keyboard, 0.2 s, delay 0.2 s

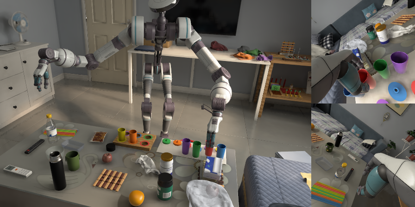R -778 613 1582, -1 100 -7, -20 -7 -98, 27, tips 21 25 153, 22 90 154, 9 54 93. L 372 843 1294, 0 100 -1, 27 1 96, 45, tips 21 -24 153, 30 -90 155, 6 -90 154. Camera 967, 1 41 91, 100 -3 0

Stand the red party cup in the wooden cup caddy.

L> a13 r36 w4 x15
